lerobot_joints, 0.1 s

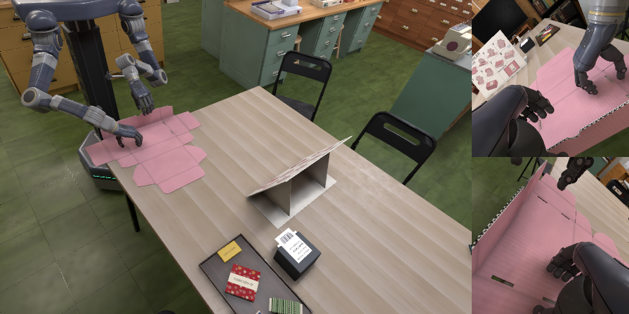R joints 32 61 -69 63 86 -73 -59, 564 -112 17, 0 0 -100, 19 98 0, 51, tips 15 14 124, 20 81 125, 4 79 125, -12 80 122, -27 82 109. L joints 7 32 -54 113 -9 -97 44, 470 15 103, 21 -1 -98, -98 4 -21, 60, tips 15 -10 124, 21 -84 126, 4 -85 125, -12 -85 122, -27 -87 109. Torso joints 465. Base. Camera 1569 -466 992, -47 52 -71, 66 74 11
{"right_j1.pos": 32.0, "right_j2.pos": 61.1, "right_j3.pos": -68.7, "right_j4.pos": 62.8, "right_j5.pos": 85.8, "right_j6.pos": -72.7, "right_j7.pos": -59.0, "right_grip.pos": 53, "right_thumb_x.pos": 15.3, "right_thumb_y.pos": 14.2, "right_thumb_z.pos": 124.0, "right_index_x.pos": 20.4, "right_index_y.pos": 80.9, "right_index_z.pos": 124.9, "right_middle_x.pos": 4.1, "right_middle_y.pos": 79.1, "right_middle_z.pos": 124.7, "right_ring_x.pos": -12.4, "right_ring_y.pos": 80.2, "right_ring_z.pos": 121.7, "right_little_x.pos": -27.3, "right_little_y.pos": 81.8, "right_little_z.pos": 109.1, "left_j1.pos": 7.1, "left_j2.pos": 31.9, "left_j3.pos": -53.9, "left_j4.pos": 112.7, "left_j5.pos": -9.2, "left_j6.pos": -96.7, "left_j7.pos": 44.3, "left_grip.pos": 62, "left_thumb_x.pos": 15.0, "left_thumb_y.pos": -9.5, "left_thumb_z.pos": 124.3, "left_index_x.pos": 20.9, "left_index_y.pos": -84.4, "left_index_z.pos": 125.8, "left_middle_x.pos": 4.2, "left_middle_y.pos": -84.5, "left_middle_z.pos": 125.3, "left_ring_x.pos": -12.4, "left_ring_y.pos": -85.0, "left_ring_z.pos": 121.6, "left_little_x.pos": -27.2, "left_little_y.pos": -87.2, "left_little_z.pos": 109.1, "t1.pos": 465.1, "forward.pos": 0.0, "left.pos": 0.0, "turn_left.pos": 0.0}

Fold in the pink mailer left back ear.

{"right_j1.pos": 32.7, "right_j2.pos": 61.3, "right_j3.pos": -68.3, "right_j4.pos": 64.7, "right_j5.pos": 85.3, "right_j6.pos": -73.3, "right_j7.pos": -57.1, "right_grip.pos": 47, "right_thumb_x.pos": 15.6, "right_thumb_y.pos": 18.2, "right_thumb_z.pos": 124.0, "right_index_x.pos": 20.8, "right_index_y.pos": 79.3, "right_index_z.pos": 125.1, "right_middle_x.pos": 4.0, "right_middle_y.pos": 79.4, "right_middle_z.pos": 124.9, "right_ring_x.pos": -12.4, "right_ring_y.pos": 80.0, "right_ring_z.pos": 121.7, "right_little_x.pos": -27.2, "right_little_y.pos": 82.4, "right_little_z.pos": 109.2, "left_j1.pos": 9.1, "left_j2.pos": 36.5, "left_j3.pos": -48.2, "left_j4.pos": 110.2, "left_j5.pos": -2.0, "left_j6.pos": -94.7, "left_j7.pos": 40.9, "left_grip.pos": 73, "left_thumb_x.pos": 15.0, "left_thumb_y.pos": -4.5, "left_thumb_z.pos": 124.3, "left_index_x.pos": 20.9, "left_index_y.pos": -89.4, "left_index_z.pos": 125.8, "left_middle_x.pos": 4.2, "left_middle_y.pos": -89.5, "left_middle_z.pos": 125.3, "left_ring_x.pos": -12.4, "left_ring_y.pos": -90.0, "left_ring_z.pos": 121.6, "left_little_x.pos": -27.2, "left_little_y.pos": -89.2, "left_little_z.pos": 109.1, "t1.pos": 464.6, "forward.pos": 0.1, "left.pos": 0.1, "turn_left.pos": 0.0}
